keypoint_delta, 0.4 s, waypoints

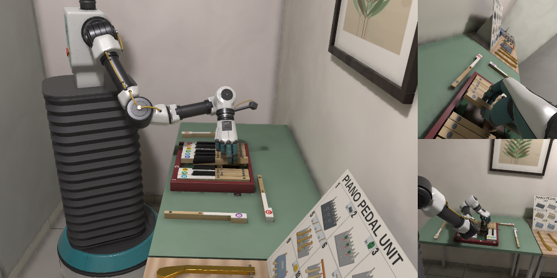R 91 597 1131, 6 100 -6, 0 -6 -100, 8, tips 15 35 124, 24 58 125, 6 58 125, -10 42 56, -22 41 51. Base. Camera 665, 1 42 91, 100 -2 0

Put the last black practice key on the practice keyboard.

R492508500513499492513500507t501514496i499493498m500494497r500500500l501499501 B500500500
